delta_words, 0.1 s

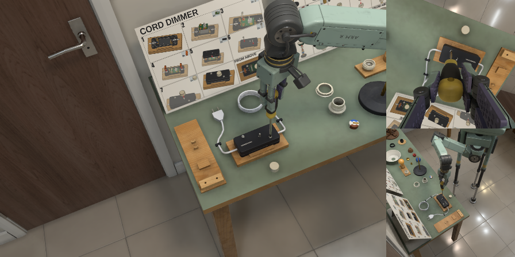R 96 728 602, -4 100 6, -78 1 -63, 31. Base. Camera 966, -12 80 58, 99 15 0

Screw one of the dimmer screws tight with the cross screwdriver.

R left 3 down 3 cw 27 close 31
